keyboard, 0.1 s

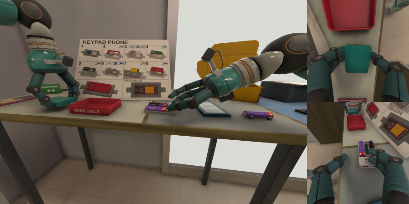R 58 90 269, -85 49 22, 23 -4 97, 50, tips 0 -34 145, 12 32 147, -12 33 146. L -310 101 328, 5 100 -2, -24 0 -97, 54, tips 0 35 145, 12 -36 146, -12 -36 146. Base. Head 4 18. Camera 134, 0 32 95, 100 0 0

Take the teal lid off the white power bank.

R> z5 middle 0 1 1 L> f5 w1 x15
